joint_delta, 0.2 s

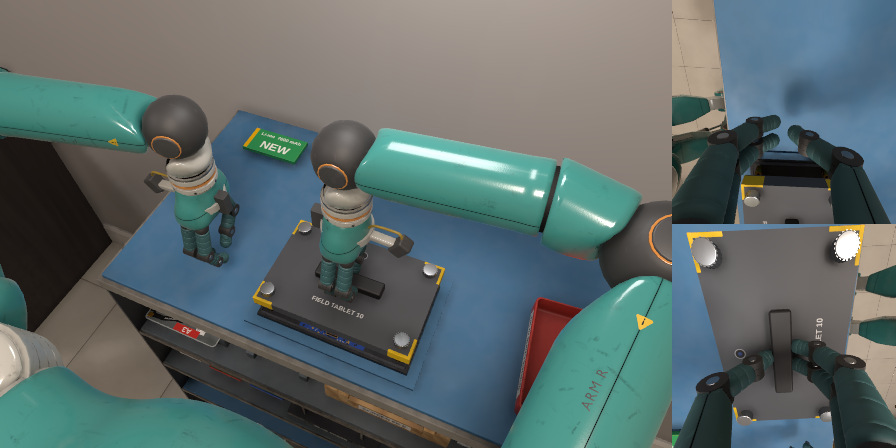R joints 135 47 -82 109 110 -85 -89, 413 -3 82, -1 0 -100, -100 0 1, 17, tips 0 -19 145, 12 15 146, -12 14 147. L joints 132 84 -86 130 -71 84 73, 395 197 73, 1 0 -100, 100 0 1, 8, tips 0 13 145, 12 -12 147, -12 -12 147. Torso joints 356. Base. Camera 64 -163 700, 55 27 -79, 41 -91 -4

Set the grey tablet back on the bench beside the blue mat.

R495514501497498495484485t500516493i500488495m500487495 L500499500500500500501501t500500500i500500500m500500500 B500500500
